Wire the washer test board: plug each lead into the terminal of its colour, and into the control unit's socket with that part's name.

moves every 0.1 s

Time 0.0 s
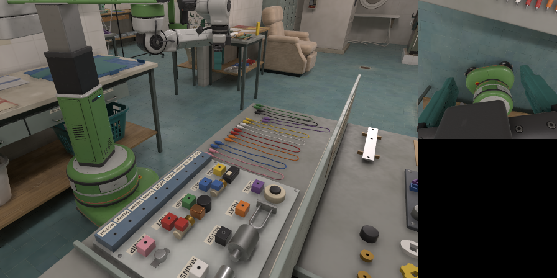C531 R511581530500600500485500401094e515561607

hold
R500498500
R500494500e500494500
R500487500e500488500
R500481500e500482500
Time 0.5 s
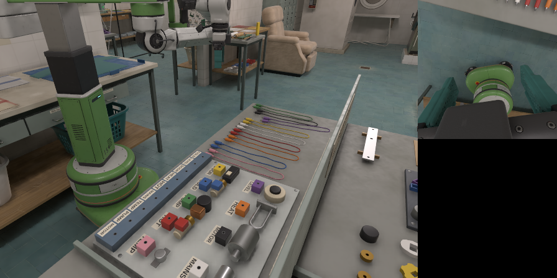C531 R511578530500600500485500401094e515558607

R500477500e499477500
R500473500e500473500
R499470500e500471500
R499473500e500474500
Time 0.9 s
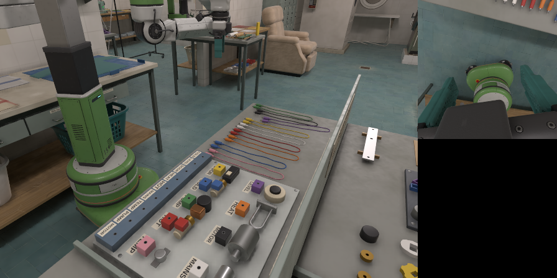C531 R511567530500600500485500401094e515547607

R500475500e500476500
R500477500e500477500
R500479500e500479500
R500481500e500481500
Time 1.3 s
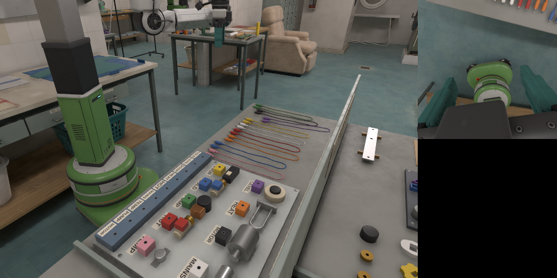C531 R511557530500600500485500401094e515537607

R500483500e499484499
R499480500e500481500
R499478500e500478500
R500478500e500478501
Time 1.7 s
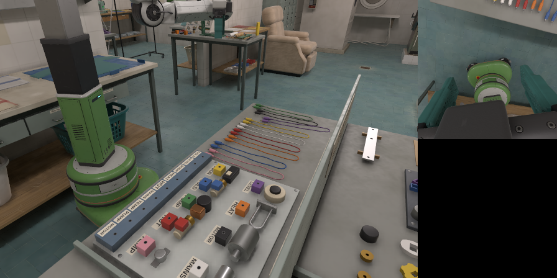C531 R511549530500600500485500401094e515529607

R500479500e500479501
R500478500e500478500
R500480500e500481500
R500482500e499481499
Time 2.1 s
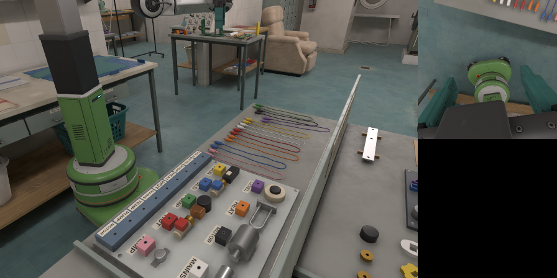C531 R511540530500600500485500401094e515520607

R499485500e499484500
R500490500
R500496500
hold
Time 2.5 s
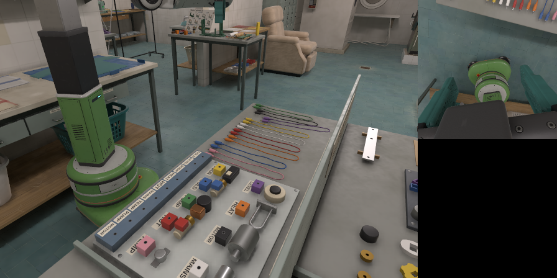C531 R511536530500600500485500401094e515516607

hold
hold
hold
B502500497
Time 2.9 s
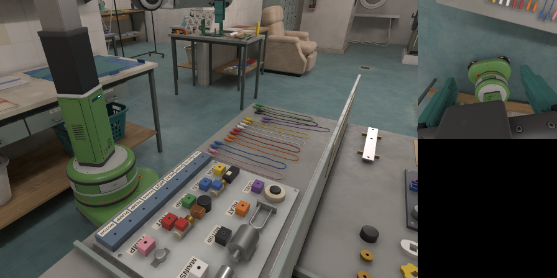C531 R511536530500600500485500401094e515516607

B507500492
B513500484
B519500477
B524499470
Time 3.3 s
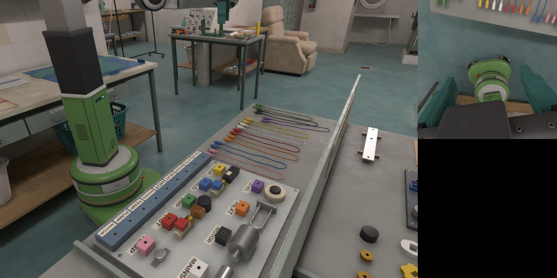C531 R515536520500600500479500402094e522516598

B528499465
B532499460
B535499457
B537498455
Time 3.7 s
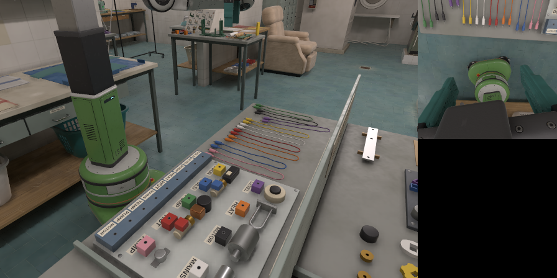C531 R521536498500600500468500405094e537516576

B537498454
B536498454
B535499456
B532499460
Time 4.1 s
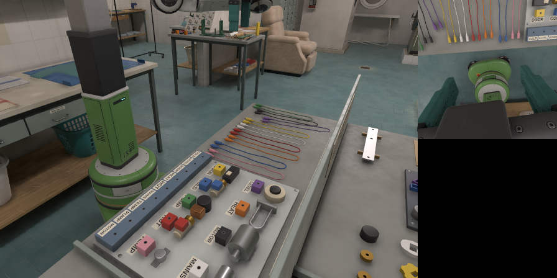C531 R525536472500600500455500411094e551516547

B528499465
B524499471
B519500477
B513500484
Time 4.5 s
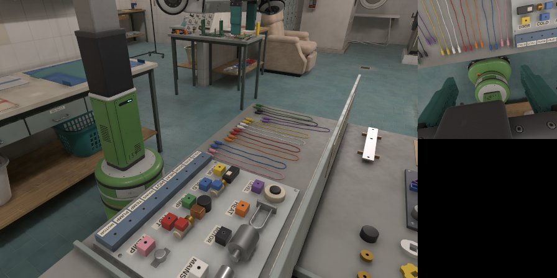C531 R525536456500600500448500415094e558516527

B506500492
hold
hold
hold
hold
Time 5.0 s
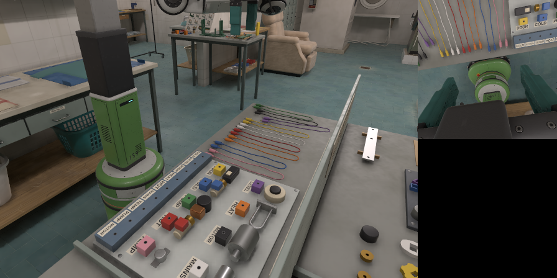C531 R525536455500600500447500415094e559516524

hold
R498501500500500501500
R495502501501500503500
R492503501501500505500e500501502
R488504501501501507500e500501503
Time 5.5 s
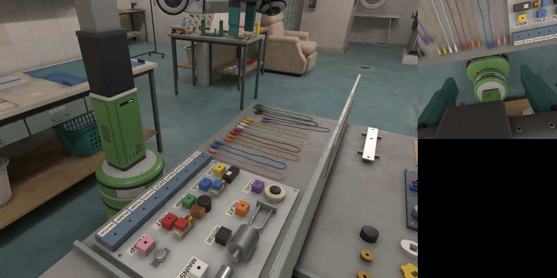C531 R523537455496600501447499415094e559517524

R485505502501501510500e499501505
R481506502502500512500e499503503
R478505502502500514500e499504503
R474504503502500516500e499503506
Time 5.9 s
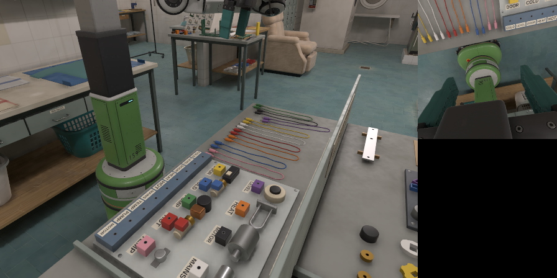C531 R516539456480598503447492415094e559518525

R472503504503499518500e499503507
R469500504503498520500e499505508
R466497503504497523500e499505508
R465493503504496525500e498505509
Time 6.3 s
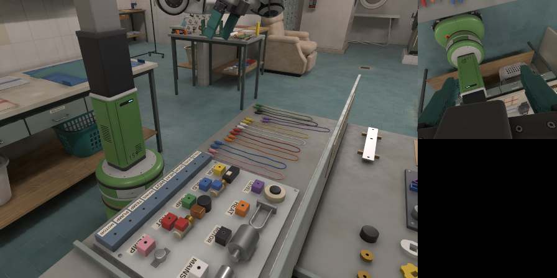C531 R503540458453588507453482414094e558519528

R464488502504495527500e497506508
R464482501505494528500e498507509
R465476498506493530500e499507510
R468470495506491532500e497507509
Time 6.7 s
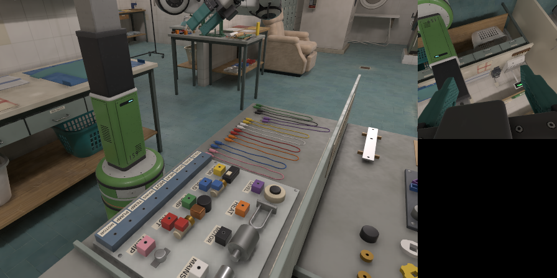C531 R488533458422562507470473409094e557521532

R473464492507489533500e497509511
R479459488509487535500e497510513
R487455484510485536500e496509514
R497452479511484537500e496510514
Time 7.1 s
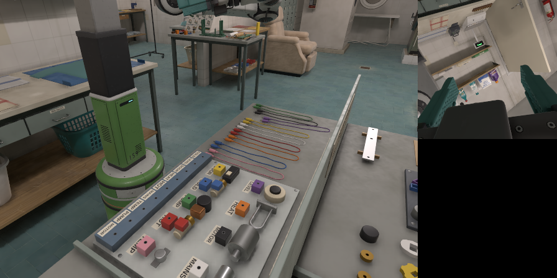C531 R479517453402518495501477403094e556524536

R508451474513482537500e495510514
R519453470515481538500e494511513
R531457466517480538500e494510514
R543465463518480538500e494512513
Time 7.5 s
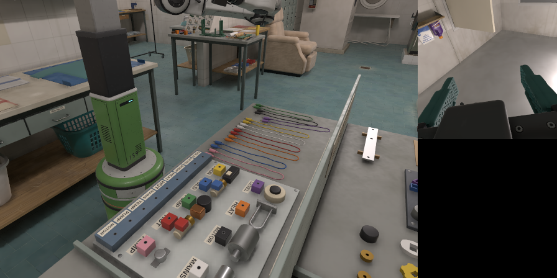C531 R486497441410470467532507406094e554528542

R554475461520479539500e493512513
R562487461523479539500e492513513
R569501463525480539500e492512514
R572515467526482540500e492512514
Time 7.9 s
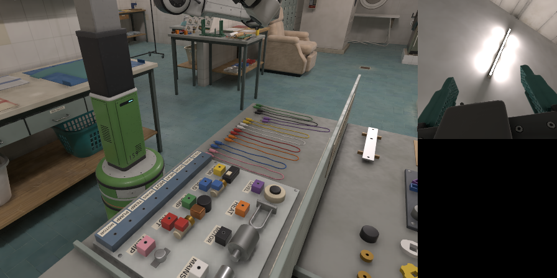C531 R511491425450447432540556427094e551532547

R573530472528483540500e491512514
R569544477530485540500e491512514
R563558483532487541500e491512513
R552570489533490543500
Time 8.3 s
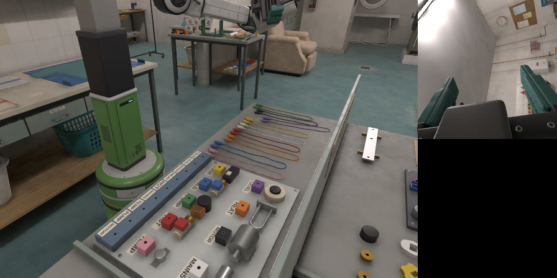C531 R539508415495466406507594466094e548536552

R538580494534494545500e493512507
R522584498534497547500e496510502
R505583500533500549500e499510495
R489579501532500551500e503509488
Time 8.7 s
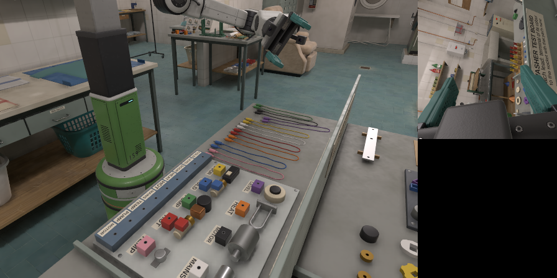C531 R550542413505516402444582511094e546541553

R476572501533499550500e508504481
R470562502533498546500e511500476
R468552504531496540500e511499474
R469544505530494535500e510499473
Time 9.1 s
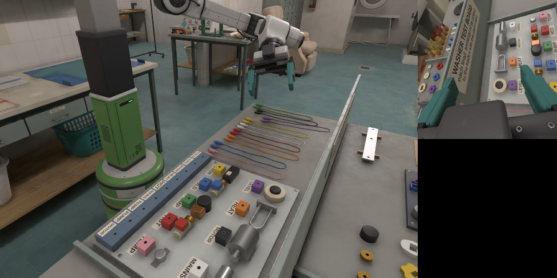C531 R538569414483555418407519532094e549543544

R470537507530492530500e510498472
R472533508530491526500e509498471
R474529510530490523500e508499471
R475524511530489519500e507499471
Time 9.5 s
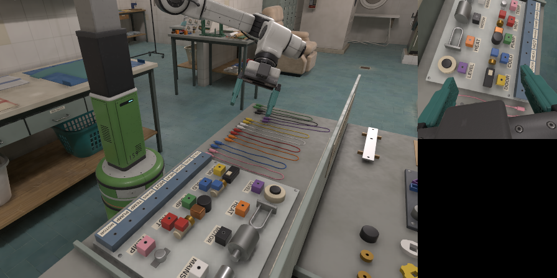C531 R527583417465575444406470517094e553542533

R477521512529489516500e506498472
R479518513529489513500e505498473
R481515515528489511500e503500474
R482512515528489509500e502501474
